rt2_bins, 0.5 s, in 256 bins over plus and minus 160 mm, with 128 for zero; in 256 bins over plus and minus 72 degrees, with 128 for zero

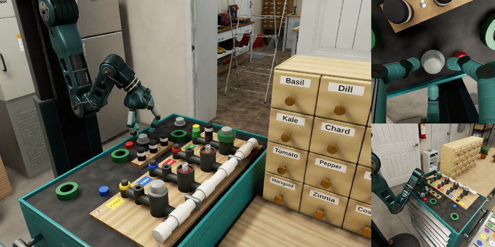R 368 116 39, 0 0 -100, -56 -83 0, 48, tips 0 -32 152, 28 16 152, -28 16 152. Base. Camera 1226 -330 504, -73 54 -42, 61 79 -4

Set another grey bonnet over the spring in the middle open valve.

0 128 128 119 128 128 128 186 128 131 128 125 127 128 131 127 128 128 128 128
